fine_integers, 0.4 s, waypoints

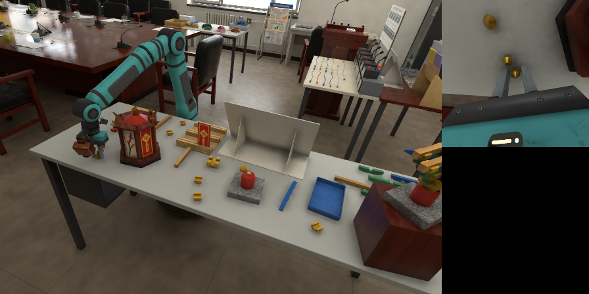R 631 -335 798, 0 0 -100, 0 100 0, 26. Camera 1557 223 1518, -83 0 -56, -5 100 7
63101,-33547,79753,32,31376,58,2643

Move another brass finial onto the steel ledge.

63105,-33541,80953,20,31387,66,3162
